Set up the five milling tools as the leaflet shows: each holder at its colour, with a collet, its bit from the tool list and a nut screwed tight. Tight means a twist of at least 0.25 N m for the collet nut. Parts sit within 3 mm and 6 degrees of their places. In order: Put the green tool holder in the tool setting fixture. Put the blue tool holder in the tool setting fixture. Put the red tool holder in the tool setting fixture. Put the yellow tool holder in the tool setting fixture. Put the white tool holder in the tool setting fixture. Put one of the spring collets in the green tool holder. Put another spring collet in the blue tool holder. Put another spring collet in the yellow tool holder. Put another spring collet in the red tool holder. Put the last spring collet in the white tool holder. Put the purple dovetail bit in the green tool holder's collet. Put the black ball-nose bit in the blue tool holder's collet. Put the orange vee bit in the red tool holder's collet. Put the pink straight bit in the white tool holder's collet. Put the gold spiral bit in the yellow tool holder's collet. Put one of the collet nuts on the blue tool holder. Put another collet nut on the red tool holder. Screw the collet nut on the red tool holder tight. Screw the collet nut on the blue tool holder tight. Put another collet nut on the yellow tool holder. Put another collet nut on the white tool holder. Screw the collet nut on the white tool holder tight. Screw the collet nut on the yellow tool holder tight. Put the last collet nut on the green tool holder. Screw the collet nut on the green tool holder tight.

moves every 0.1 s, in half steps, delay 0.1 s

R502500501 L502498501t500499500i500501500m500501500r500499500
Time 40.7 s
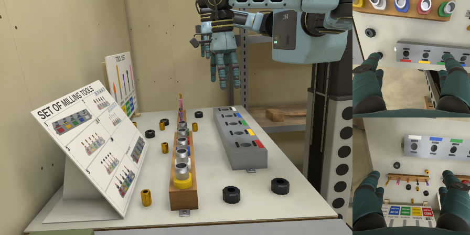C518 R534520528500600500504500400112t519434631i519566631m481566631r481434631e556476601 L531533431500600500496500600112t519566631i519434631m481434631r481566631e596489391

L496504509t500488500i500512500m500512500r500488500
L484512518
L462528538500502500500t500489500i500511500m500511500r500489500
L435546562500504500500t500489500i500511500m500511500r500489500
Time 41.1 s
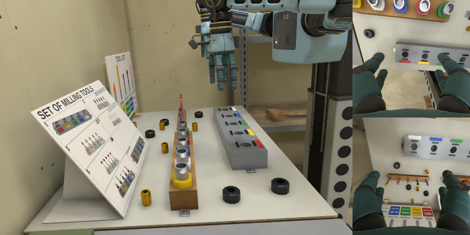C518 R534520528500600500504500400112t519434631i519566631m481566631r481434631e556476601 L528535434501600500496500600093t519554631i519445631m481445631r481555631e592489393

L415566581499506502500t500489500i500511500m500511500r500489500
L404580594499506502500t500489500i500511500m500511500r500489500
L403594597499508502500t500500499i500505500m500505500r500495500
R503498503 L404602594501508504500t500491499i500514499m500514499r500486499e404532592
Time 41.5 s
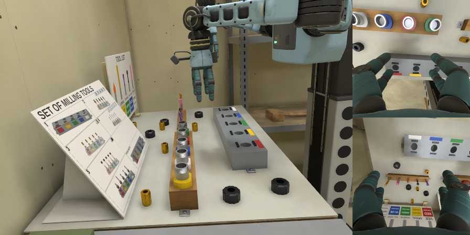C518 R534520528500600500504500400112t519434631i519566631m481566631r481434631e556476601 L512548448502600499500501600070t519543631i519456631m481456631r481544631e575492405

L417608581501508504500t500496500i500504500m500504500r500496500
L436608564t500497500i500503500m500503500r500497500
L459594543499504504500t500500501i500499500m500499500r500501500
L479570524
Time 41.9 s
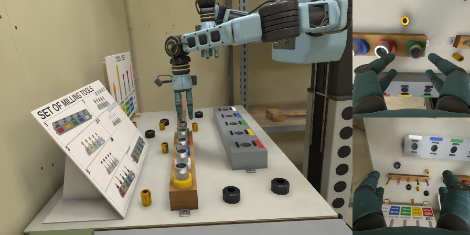C518 R534520529500600500504500400112t519434631i519566631m481566631r481434631e556476601 L500566460502600500503500600061t519539631i519462631m481462631r481538631e563499419

L492542510501502504500
L499520502501502504500
hold
hold
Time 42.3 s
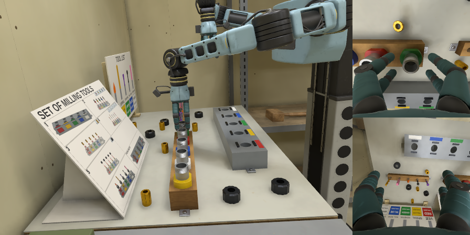C518 R534520529500600500504500400112t519434631i519566631m481566631r481434631e556476601 L499572461501600500504500600061t519539632i519462631m481462631r481538631e562502421

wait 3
L502498501
L504496501
hold
hold
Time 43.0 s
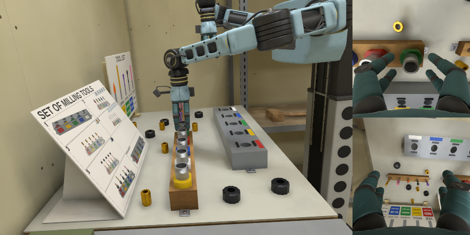C518 R534520529500600500504500400112t519434631i519566631m481566631r481434631e556476601 L499572461500600500505500600061t519539632i519462631m481462631r481538631e562501420

L502498501
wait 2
L502508500t500496499i500505500m500505500r500495500
L500518500
L500528500t500496500i500505500m500505500r500495500
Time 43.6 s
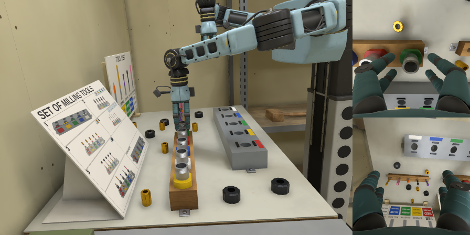C518 R534520529500600500504500400112t519434631i519566631m481566631r481434631e556476601 L499573461500600500505500600054t519535631i519465631m481465631r481535631e562502421

L500532500t500495500i500505500m500505500r500495500
L502532500t500495500i500505500m500505500r500495500
L502526501t500495500i500505500m500505500r500495500
Lt500495500i500505500m500505500r500495500
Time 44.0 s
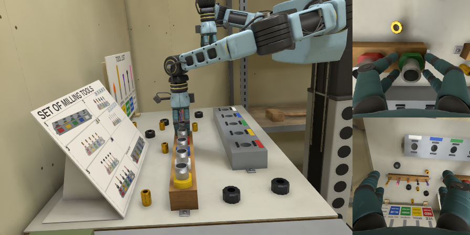C518 R534520529500600500504500400112t519434631i519566631m481566631r481434631e556476601 L499578461500600500505500600044t519530631i519470631m481470631r481530631e562505422

Lt500495500i500506500m500506500r500494500
Lt500495500i500506500m500506500r500494500
Lt500495500i500501500m500501500r500498500
Lt500494498i500511497m500511497r500490497
Lt500482494i500529489m500529489r500472489
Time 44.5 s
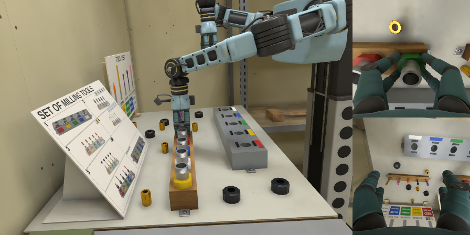C518 R534520529500600500504500400112t519434631i519566631m481566631r481434631e556476601 L499579461500600500505500600036t519525631i519473632m481473632r481526631e562505422

Lt500472487i500543476m500543476r500458477
L502496500t500471486i500545473m500545473r500456474
L502482501i500544474m500544474
L502464501e498482499
L502440501e499470494
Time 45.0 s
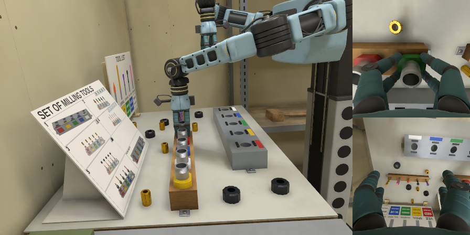C518 R534520529500600500504500400112t519434631i519566631m481566631r481434631e556476601 L498578461500600500505500600031t520522630i519476631m481475631r481524631e562504422

L506422500e498466492
L514420505e505466486
L529426509e510470481
L563442519e519474468
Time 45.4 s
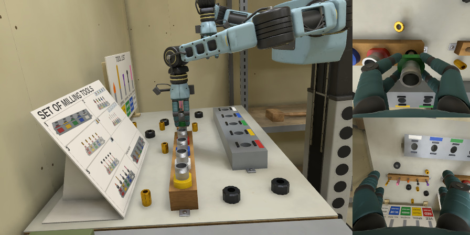C518 R534520529500600500504500400112t519434631i519566631m481566631r481434631e556476601 L500567462500600500505500600030t520522630i519476631m481475631r481524631e563498418

L598458529e533480452
L630472539e539488449
L645480544e538490453
L652486546501500498500e535494460
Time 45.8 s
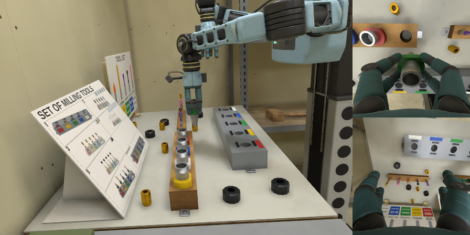C518 R534520529500600500504500400112t519434631i519566631m481566631r481434631e556476601 L516560466499600499505501600030t520522630i519476631m481475631r481524631e569495410

L650492547e530498470
L632502541e520502481
L607512533
L571520521
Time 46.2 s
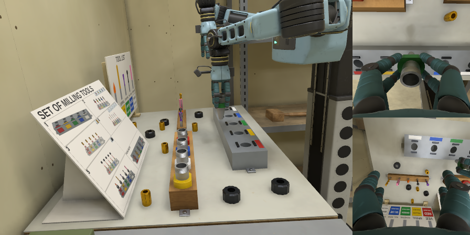C518 R534520529500600500504500400112t519434631i519566631m481566631r481434631e556476601 L542560474499600500504500600030t520522630i519476631m481475631r481524631e574495405

L542524512
L520518507
L509508504
hold
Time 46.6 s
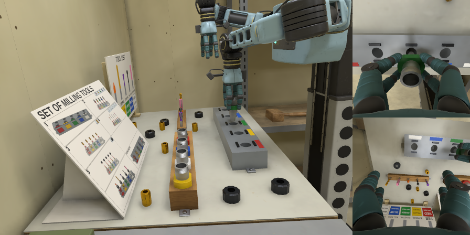C518 R534520529500600500504500400112t519434631i519566631m481566631r481434631e556476601 L547564476500600500504500600030t520522630i519476631m481475631r481524631e574497405

hold
hold
L502504500t498473488i501543474m501544474r501456474
L502512500
L502522500
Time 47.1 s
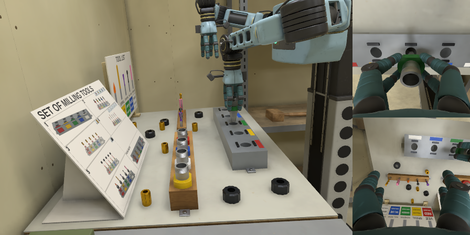C518 R534520529500600500504500400112t519434631i519566631m481566631r481434631e556476601 L547565475500600500504500600031t520522630i519476631m481475631r481524631e574498405

L500530500i501543474m501544474r501456474
L502534501i501543474m501544474r501456474
L502536500i501543474m501544474r501456474
L502534501i501543474m501544474r501456474
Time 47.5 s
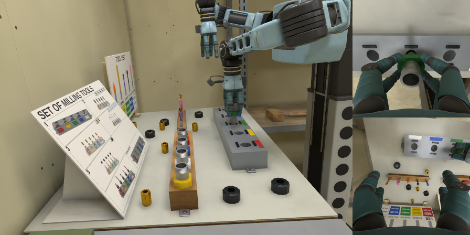C518 R534520529500600500504500400112t519434631i519566631m481566631r481434631e556476601 L547572475501600500504500600031t520522630i519476631m481475631r481524631e574500406

L502530501i501543474m501544474r501456474
L502524501i501543474m501544474r501456474
L502516501i501543474m501544474r501456474
L502512501i502543474m502544474r502456474
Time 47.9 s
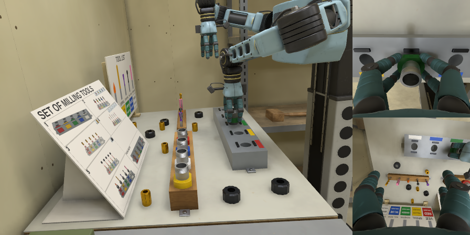C518 R534520529500600500504500400112t519434631i519566631m481566631r481434631e556476601 L547577475501600500505500600031t520522630i519476631m481475631r481524631e573503406

L502506501i502543474m502544474r502456474
L502502500i502543474m502544474r502456474
Li502543474m502544474r502456474
Li502543474m502544474r502456474
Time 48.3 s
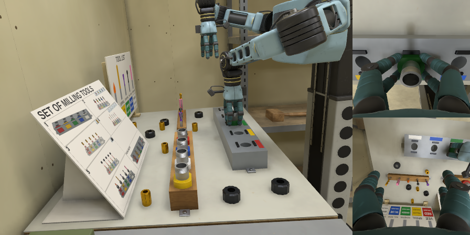C518 R534520529500600500504500400112t519434631i519566631m481566631r481434631e556476601 L547578475500600500505500600031t520522630i519476631m481475631r481524631e573504406

Li502543474m502544474r502456474
Li502543474m502544474r502456474
Li502543474m502544474r502456474
R495502503t500512500i500488500m500488500r500512500 L502500501t499486496i501525491m501525491r501475491
R480508511 L502500501500502500500t500499500i500499500m500499500r500499500
R451522527t500511500i500489500m500489500r500511500 Lt500502500i500498500m500498500r500502500
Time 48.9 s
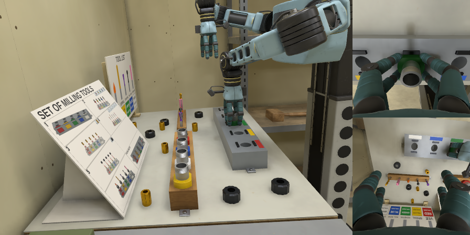C518 R532521530500600500504500400095t519445631i519556632m481556632r481444632e556476601 L547578475500600500505500600034t520524630i519474631m481474631r481526631e573504407

R416536544t500510499i500490499m500490499r500510499 L502500501500502500500t500504500i500496500m500496500r500504500
R387548558t500511500i500490500m500490500r500510500 L502492500t499511500i500491500m500491500r500510500
R367556569t500511500i500489500m500489500r500511500e491532498 L502476500500498500500t499515501i500487500m500487500r500514500
R365558569t500501500i500499500m500499500r500501500e489528488 L501444498t499511501m500490500r500510500
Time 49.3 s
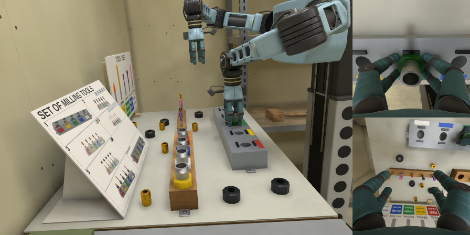C518 R515528538501600500504500400074t519456631i519546631m481546631r481454631e555482602 L547577475500600500505500600052t519534631i519466631m481466631r481534631e574503406

R374554565t500509500i500487500m500487500r500513500e486526479 L497408497t500505500i500495500m500495500r500505500
R398544555t500504500i500496500m500496500r500504500e488522478 L491378488m500499500e507446486
R429532539e494514483 L479360474e515438484
R459518525t500509499i500488499m500488499r500512499e492510485 L464364457
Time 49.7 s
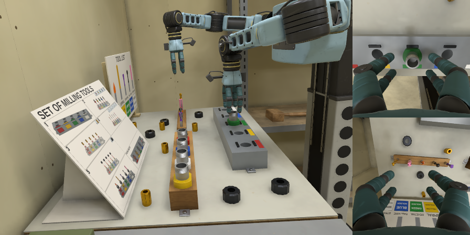C518 R496536547502600500504499400062t519461631i519539632m481539632r481461632e553485599 L545559473500600500504500600062t519539631i519461631m481461631r481539631e576495404

R480508511t500500499i500499500m500499500r500501500 L447382439
Rt500498500 L428416417
L411452401
L399488387
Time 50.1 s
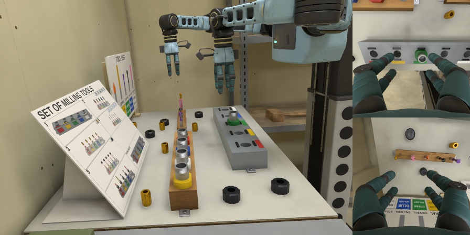C518 R494537549500600500504500400059t519462631i519537632m481537632r481463632e553486598 L533543461500600501505499600062t519539631i519461631m481461631r481539631e580490400

L394518382
L395540380
L398554383
L401566387
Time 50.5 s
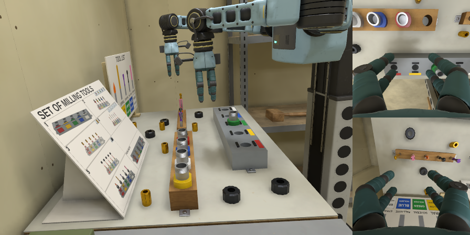C518 R494537549500600500504500400061t519461631i519538632m481538632r481462632e553486598 L513549439502600501505499600062t519539631i519461631m481461631r481539631e580492400

L405580392e462522530
L418590405
L438594425
L461584450
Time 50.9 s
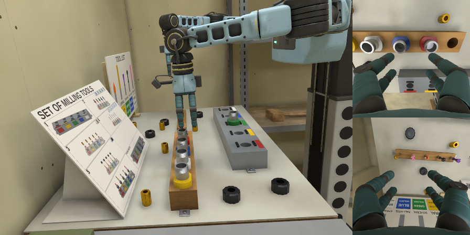C518 R493537549500600500504500400061t519461631i519538632m481538632r481462632e553486598 L500562425502600501505498600062t519539631i519461631m481461631r481539631e573497406

L481568472
L493544487
hold
hold
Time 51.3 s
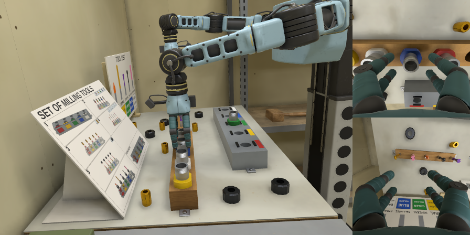C518 R494537549500600500504500400061t519461631i519538632m481538632r481462632e553486598 L497571421501600501505499600062t519539631i519461631m481461631r481539631e571501408

hold
hold
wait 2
R505498503
hold
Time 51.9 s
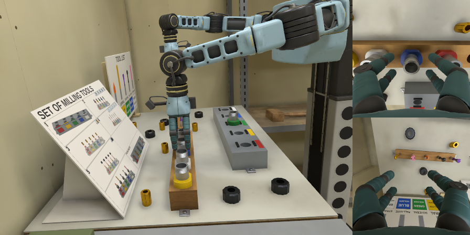C518 R494537549500600500504500400061t519461631i519538632m481538632r481462632e553486598 L497572421500600500505500600062t519539631i519461631m481461631r481539631e571501408

hold
hold
L504508501t499495500i500505500m500505500r500495500
L504518501
L504528501t500495500i500505500m500505500r500495500
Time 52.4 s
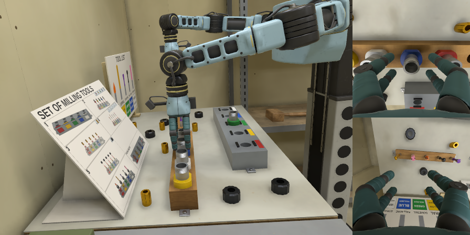C518 R494537549500600500504500400061t519461631i519538632m481538632r481462632e553486598 L497572421500600500505500600057t519537631i519463631m481463631r481537631e571502408

L504532501t500495500i500505500m500505500r500495500
L502530501t500495500i500505500m500505500r500495500
L502524501498500500500t500495500i500505500m500505500r500495500
Lt500496500i500505500m500505500r500495500
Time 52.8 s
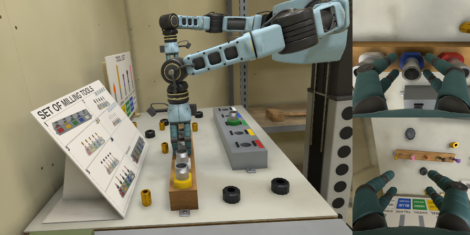C518 R494537549500600500504500400061t519461631i519538632m481538632r481462632e553486598 L497578421501600500505500600044t518530631i519469631m481469631r481530631e571504409

L503504503t500495500i500505500m500505500r500495500
Li500505500m500505500r500495500
Lt500501500i500505500m500505500r500495500
Lt500495499i500510498m500510498r500491498
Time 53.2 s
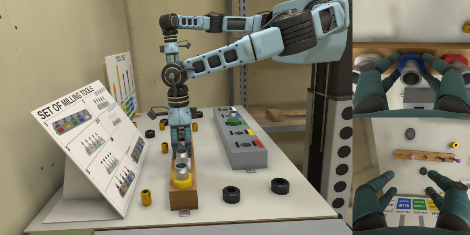C518 R494537549500600500504500400061t519461631i519538632m481538632r481462632e553486598 L497579421500600499505500600038t518528631i519473631m481473631r481527632e571504409

Lt500482494i500527490m500527490r500473490
Lt500476492i500534485m500533485r500466485
L502496501t500478492
L502480501
L502460501
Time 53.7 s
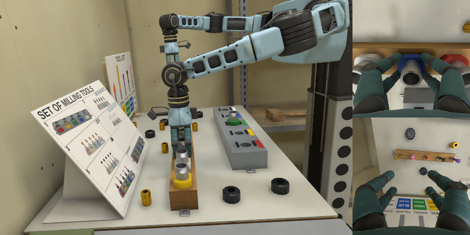C518 R494537549500600500504500400061t519461631i519538632m481538632r481462632e553486598 L497579421501600499505500600033t519524630i519475631m481476631r481525631e571504409

L502434501t499477491i500536482m500536482r500464482
L505412505500502500500t499474489i500540478m500539478r500460478e506464490
L513406517500512500500t499472488i500543475m500543475r500457475e509460487
L523412535500528500500e511464487
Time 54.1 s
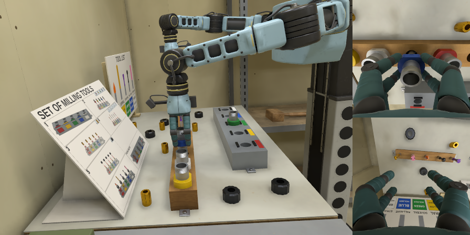C518 R494537549500600500504500400061t519461631i519538632m481538632r481462632e553486598 L498567422500600500507500600032t519524630i519476631m481476631r481524631e572499407

L540430560500552500500e515474484
L552448582500572500500e513482486
L560468592500588498500e512488489
L561480596500598498500e505492495
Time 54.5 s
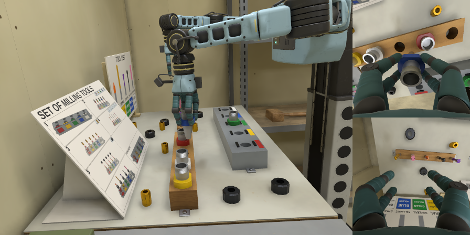C518 R494537549500600500504500400061t519461631i519538632m481538632r481462632e553486598 L506557435499600499549501587032t519524630i519476631m481476631r481524631e576495403

L561490594501602498500e500498500
L558494591501606498500e497500503
L557498587501608498500e491500506
L556498585500608498500e488500511
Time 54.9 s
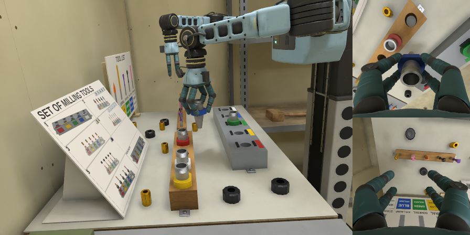C518 R494537549500600500504500400061t519461631i519538632m481538632r481462632e553486598 L516557450500600499591501542032t519524630i519476631m481476631r481524631e576495403

L556500585500608498500e485500514
L555498585501610498500e482500517
L554498583501610498500e478500520
L554498583501610498500e475500525
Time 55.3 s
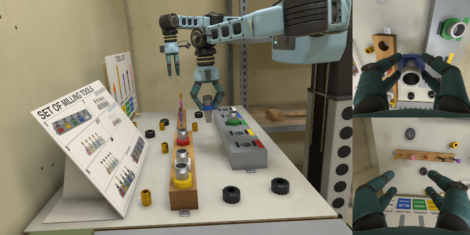C518 R494537549500600500504500400061t519461631i519538632m481538632r481462632e553486598 L524557463500600499599500486032t519524630i519476631m481476631r481524631e574494405

L554500583500608498500e472500528
L555500585500608500500e469502533
L557498587500606500500e466502537
L557500589501604498500e465504542
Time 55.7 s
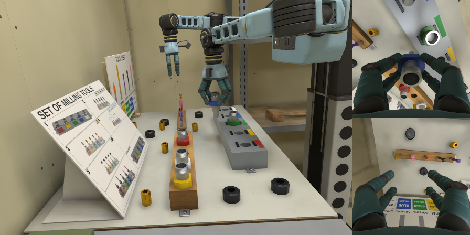C518 R494537549500600500504500400061t519461631i519538632m481538632r481462632e553486598 L533558477499600499570500429032t519524630i519476631m481476631r481524631e569495410

L560500592501600498500e461504551
L563504593501596498500e459500558
L559512588500584500500
L553520579500570500500
